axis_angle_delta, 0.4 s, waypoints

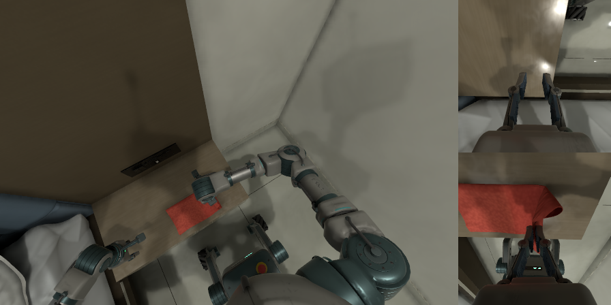R 463 -7 467, 0 0 -100, 9 -100 0, 3. L 436 351 480, 0 0 -100, -100 0 0, 30. Base. Camera 335 -26 1284, 31 -18 -93, -51 -86 0

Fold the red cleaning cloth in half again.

right position: -0.2 8.3 0.1; rotation: 0.96 0.01 0.29 0.2; gripper: 0.0
left position: 0.0 0.0 0.0; rotation: 0.32 0.95 0.03 0.1
base: 0.0 0.0 0.0
